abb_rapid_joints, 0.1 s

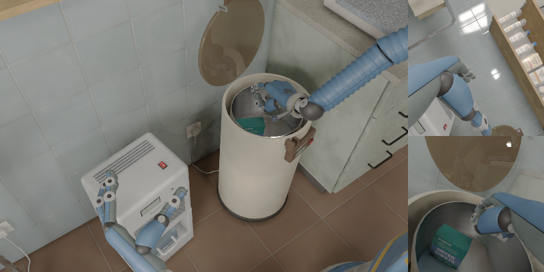R joints 93 3 34 77 35 53 -35, 853 -87 602, 32 6 -95, 89 -37 28, 0, tips 56 124 151, 49 171 195, 9 64 103, -19 60 95. L joints 137 69 -18 111 -76 74 83, 611 551 929, 67 -73 15, -73 -68 -4, 154, tips 26 17 196, 37 -167 199, 7 -168 200, -22 -169 194. Torso joints 153. Camera 123 696 1747, 52 -34 -78, -56 -83 -1
T_ROB_R: MoveAbsJ [93.2,3.1,34.2,77.2,35.2,52.8,-34.9], vmax, fine, tool0;
T_ROB_R: g_MoveTo 0.0;
T_ROB_R: Set_thumb [55.9,123.8,150.8];
T_ROB_R: Set_index [48.6,171.2,194.6];
T_ROB_R: Set_middle [9.1,64.5,103.1];
T_ROB_R: Set_ring [-18.6,60.5,94.9];
T_ROB_L: MoveAbsJ [137.2,69.2,-17.9,110.6,-76.1,73.7,83.3], vmax, fine, tool0;
T_ROB_L: g_MoveTo 153.6;
T_ROB_L: Set_thumb [26.4,17.3,196.4];
T_ROB_L: Set_index [37.1,-167.0,198.5];
T_ROB_L: Set_middle [7.0,-167.6,199.6];
T_ROB_L: Set_ring [-22.1,-168.6,193.6];
Set_torso [152.6];

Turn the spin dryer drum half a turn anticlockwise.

T_ROB_R: MoveAbsJ [93.9,3.6,31.9,77.5,25.7,46.3,-36.4], vmax, fine, tool0;
T_ROB_R: Set_thumb [56.3,123.4,151.3];
T_ROB_R: Set_index [51.1,185.1,189.1];
T_ROB_R: Set_middle [9.1,64.5,103.0];
T_ROB_R: Set_ring [-18.7,59.7,95.2];
